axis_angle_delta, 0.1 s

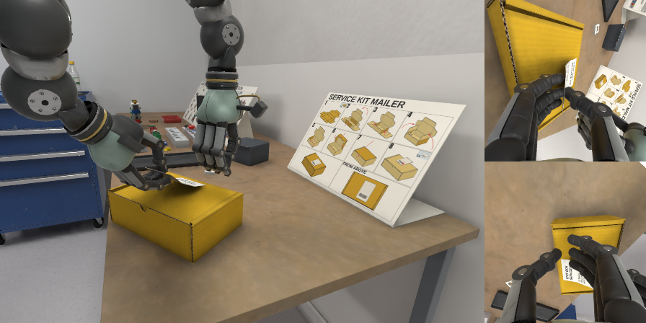R 632 -103 141, 0 0 -100, -100 -2 0, 10, tips 0 -15 145, 23 13 147, 0 13 146, -23 13 146. L 550 -12 128, 74 1 -68, 68 1 74, 0, tips 0 6 143, 23 -11 147, 0 -7 143, -23 -12 147. Base. Camera 232 -414 310, 80 52 -31, 55 -83 3

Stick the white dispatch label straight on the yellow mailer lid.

right position: 0.4 1.1 -0.9; rotation: 0.26 -0.96 -0.07 0.2; gripper: 1.0; thumb: 0.0 0.0 0.0; index: 0.0 0.0 -0.1; middle: 0.0 0.0 0.0; ring: 0.0 0.0 0.0
left position: -0.4 0.0 -1.3; rotation: 0.10 0.71 -0.70 0.1; thumb: 0.0 -1.5 -0.9; index: 0.0 0.0 0.0; middle: 0.0 1.7 -0.9; ring: 0.0 0.0 0.0
base: 0.0 0.0 0.0
